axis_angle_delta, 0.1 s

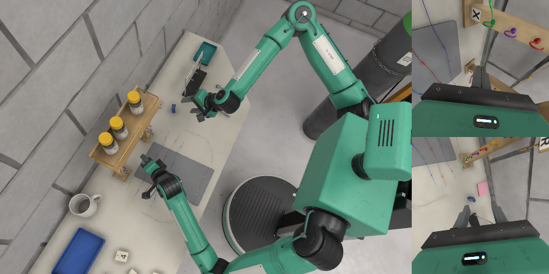R 655 -49 1062, 69 3 -72, 72 -4 69, 51. L 728 197 938, 81 -36 -47, 51 2 86, 0. Base. Camera 425 449 2044, 10 -38 -92, -89 -45 9

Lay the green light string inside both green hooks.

left position: 0.4 0.0 0.1; rotation: -0.99 -0.12 0.00 0.7; gripper: 0.3
base: 0.0 0.0 0.0
